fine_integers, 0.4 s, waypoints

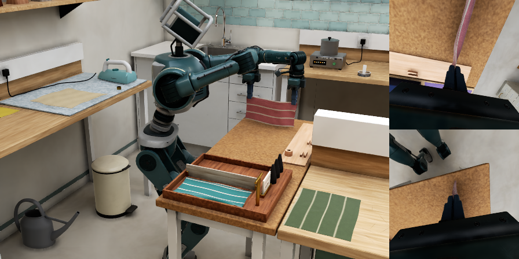R 351 138 1016, 0 -1 -100, 29 96 -1, 2. L 561 75 1016, 0 0 -100, 29 96 0, 2. Base. Camera 439 -1935 1642, -16 92 -36, 99 17 0
35055,13837,101625,-4545,-31060,128,206,56087,7454,101576,4562,31076,-13,215,0,0,0

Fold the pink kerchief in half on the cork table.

35058,13832,101534,-4543,-31057,131,418,56110,7424,101534,4561,31071,-8,476,1,-10,0
